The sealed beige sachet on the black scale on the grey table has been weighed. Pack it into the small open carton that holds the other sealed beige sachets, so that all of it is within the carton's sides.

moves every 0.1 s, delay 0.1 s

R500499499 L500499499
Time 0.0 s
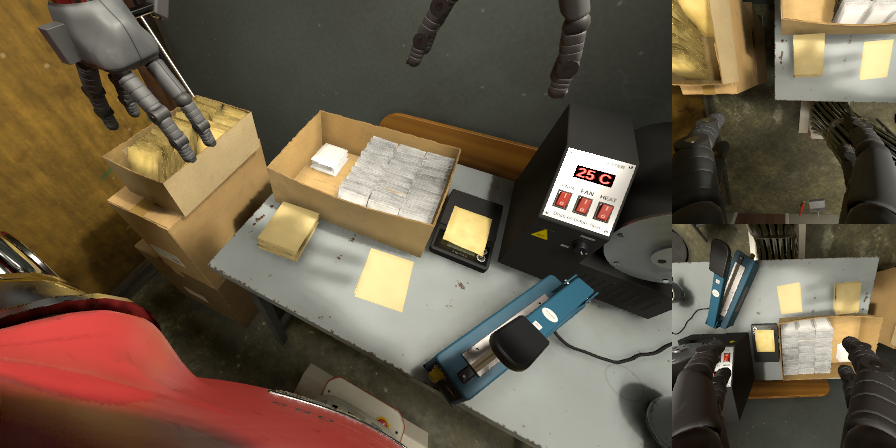C552 R540533331500600500412500547126t518426647i518574647m482574647r482426647e590489268 L438556334500600500588500453126t518574647i518426647m482426647r482574647e370534306

hold
hold
hold
hold
Re499502500 Le500501500
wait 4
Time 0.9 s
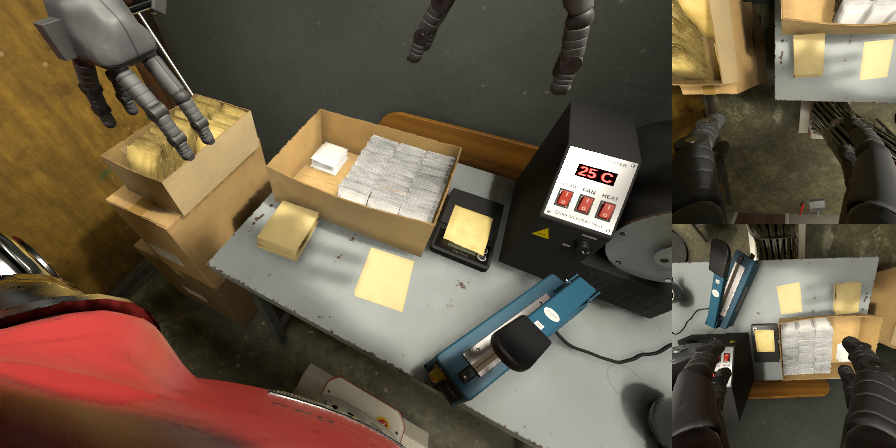C552 R540532331500600500412500547126t518426647i518574647m482574647r482426647e590488268 L437555334500600500588500453126t518574647i518426647m482426647r482574647e370533305

Re499503501 Le500501500
hold
hold
hold
hold
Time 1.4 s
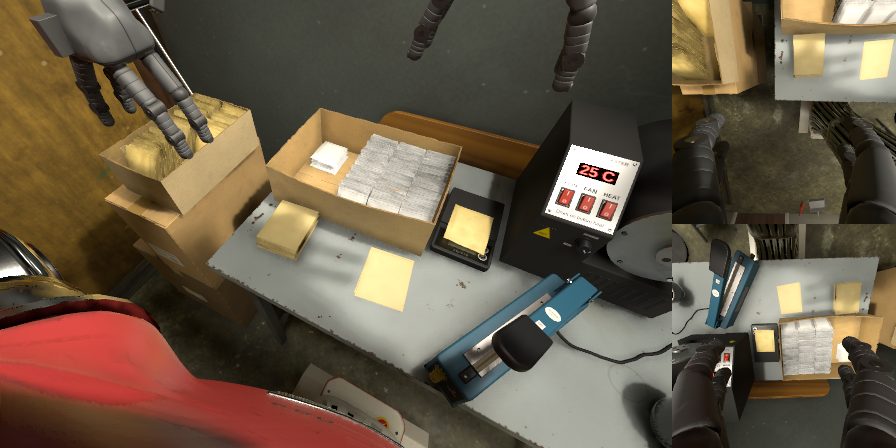C552 R540531331500600500412500547126t518426647i518574647m482574647r482426647e589488268 L437554334500600500588500453126t518574647i518426647m482426647r482574647e370532305

R505494497 L499504500501501498500t500499500i500501500m500501500r500499500
R512489493 L498510501502503495500t500496500i500504500m500504500r500496500
R520483488 L497518502504505492500t500493500i500508500m500508500r500492500e491530484
R527478484 L497524503505506489500t500490500i500510500m500510500r500491500e490538477
R534473481 L497528503506508487500t500490500i500510500m500510500r500490500e492546472
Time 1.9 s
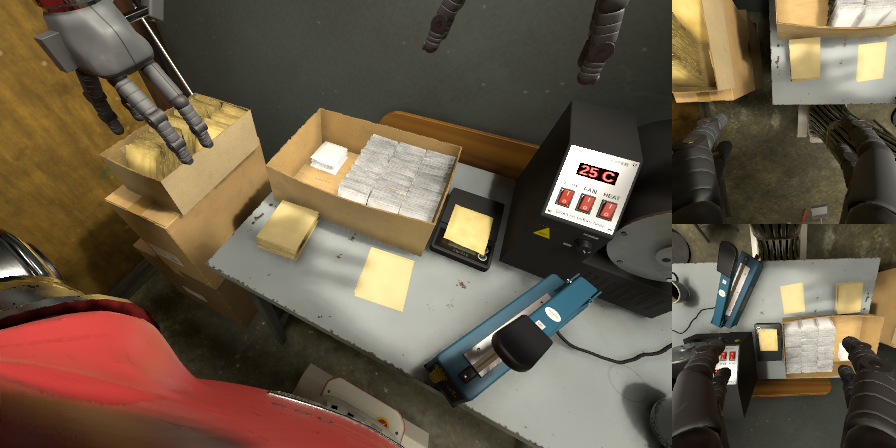C552 R544527328500600500412500547126t518426647i518574647m482574647r482426647e593487265 L437559335507600503586496450123t518570647i518431647m482431647r482569647e368540302

R535472480 L498528503507509486500t500492500i500510500m500510500r500490500e495550469
R534472481e516490476 L500529503507509485500t500494500i500510500m500510500r500489500
R529476483e510486476 L501528502507508485500t500495500i500511500m500511500r500489500
R522482487e507488481 L503526502507509485500t500494500i500511500m500511500r500489500
R514488492e505494489 L505524502507509485500t500493500i500511500m500511500r500489500
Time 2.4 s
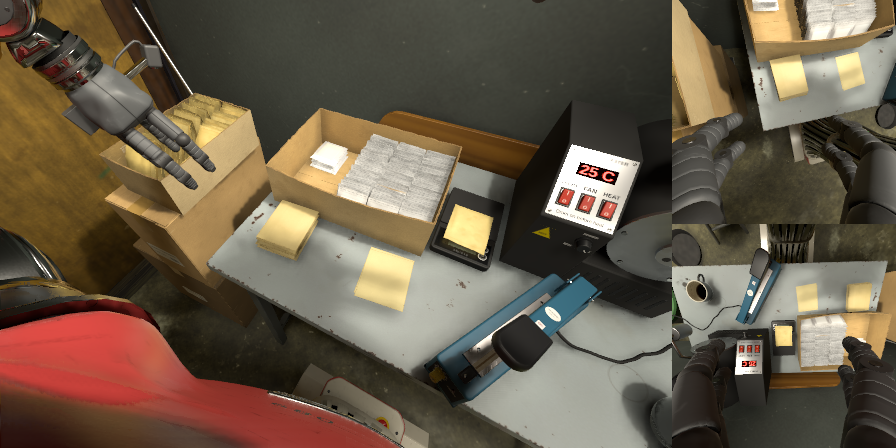C552 R562514319500600500412499547126t518426647i518574647m482574647r482426647e602481252 L437575337533594511574481436093t518556647i518447647m482447647r482553647e366565285

R507494497 L507523503506508485500t500492500i500504500m500504500r500496500
L508522502506508486500t500492500i500504500m500504500r500496500
L510520501507509485500t500499500i500501500m500501500r500499500
L512519501507509486500t500501500i500508499m500508499r500492499
L519521500507510492500i500501500m500501500r500499500
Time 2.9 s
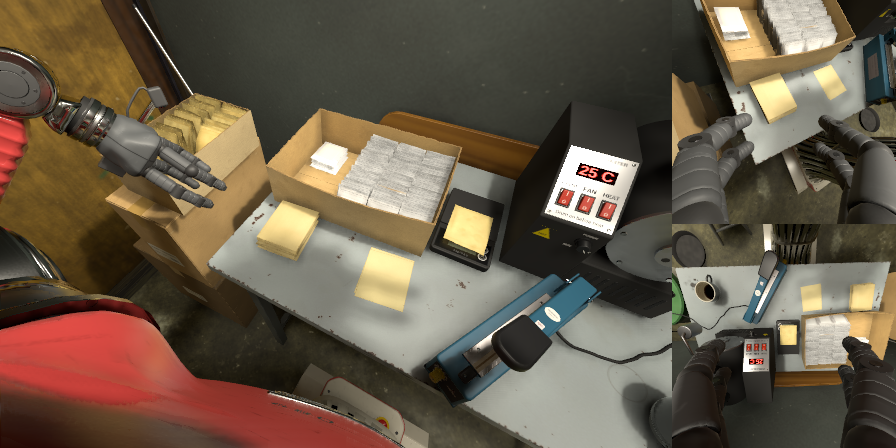C552 R566511317500600500412500547126t518426647i518574647m482574647r482426647e604480250 L442587338560579514556472422074t518546647i518456647m482456647r482544647e373584270

R500499499 L527522500507511499500t500497500
L537520499508512505500t500495499i500498500m500498500r500502500
L545516498508513509500t500495500
L549510496508512510500t500498500i500505500m500505500r500495500
L549505496508511509500t500499500i500499500m500499500r500501500
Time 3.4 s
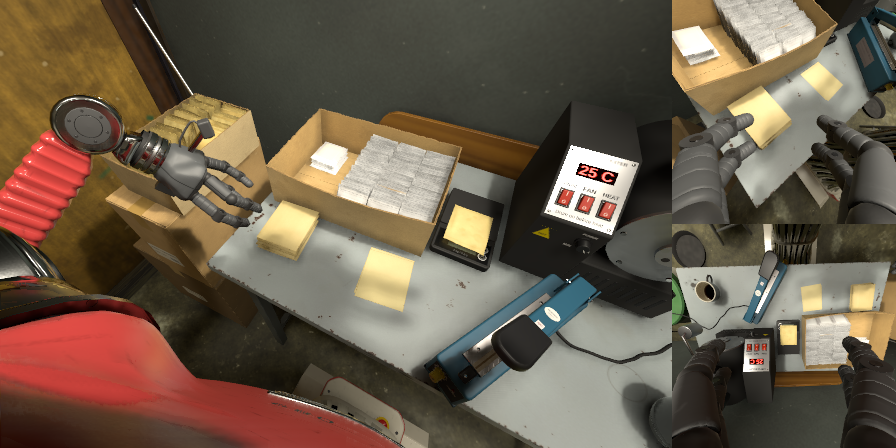C552 R566511317500600500412500547126t518426647i518574647m482574647r482426647e604480250 L459598338563577510537482409069t518543646i518458647m482458647r482542647e376588274

L545501495507509507500i500499500m500499500r500501500
L537498495505507506500
L533497495504506505500e515491540
L533496496504506504500e526506537
L534495496504506504500e536516534
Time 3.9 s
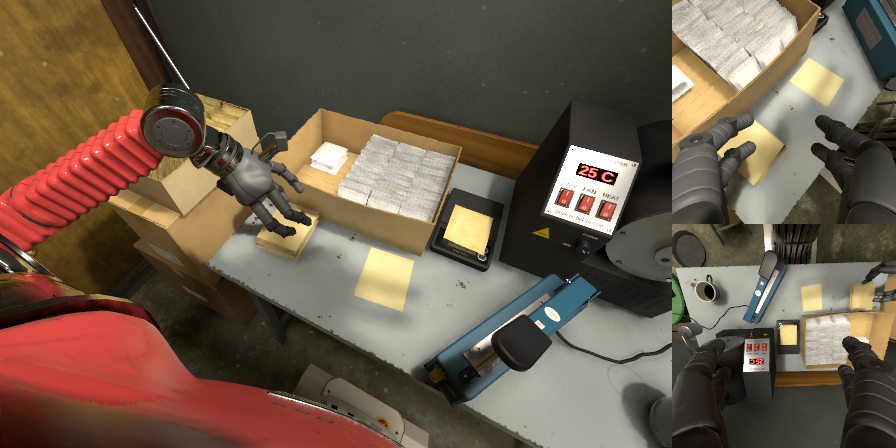C552 R566511317500600500412500547126t518426647i518574647m482574647r482426647e604480249 L481600336553584510523497403068t518542646i518458647m482458647r482542647e379578299

L535494496504506505500e541517533
L539494495505507505500e550517534
L545494494506508506500
L551493493506509507500
L554492493506510508500e571502534
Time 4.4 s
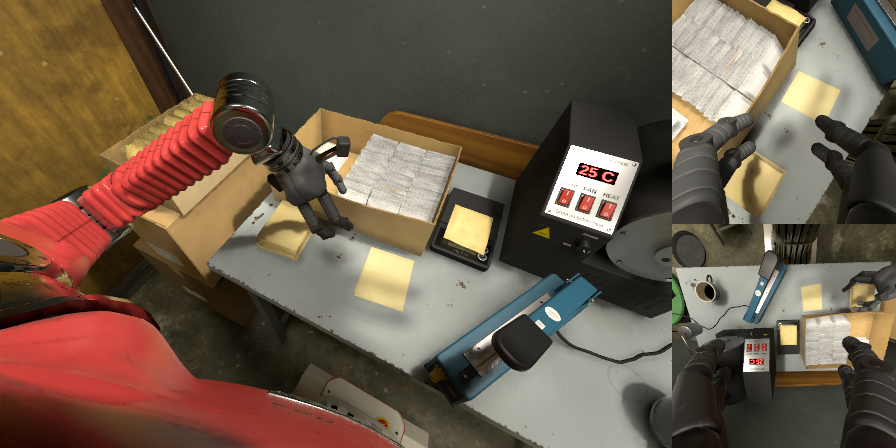C552 R566511317500600500412500547126t518426647i518574647m482574647r482426647e604480250 L501598334546588511510507401068t518542646i518458647m482458647r482542647e404587318

L555492492507510508500e565485536
L555492492507510508500e559470536
L555494492507510508500e557464532
L555494492506510507500e559464524
L555497493507510508500e558467517
